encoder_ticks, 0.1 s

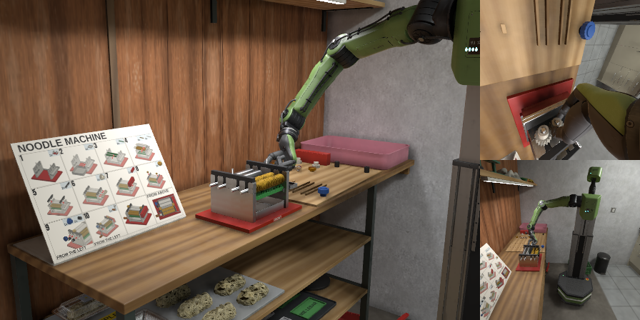R joints -52 74 76 37 -62, 316 -543 107, 93 -10 -35, -16 75 -64, 8, tips 16 30 124, 16 61 126, 7 45 63, -11 43 55. Torso joints 819. Base. Camera 1316 514 469, -63 -75 -22, -77 64 0
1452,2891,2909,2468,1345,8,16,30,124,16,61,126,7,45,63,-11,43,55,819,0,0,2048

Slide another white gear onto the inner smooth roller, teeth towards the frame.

1452,2891,2909,2468,1345,9,16,29,124,16,63,126,7,45,63,-10,43,56,819,0,0,2048
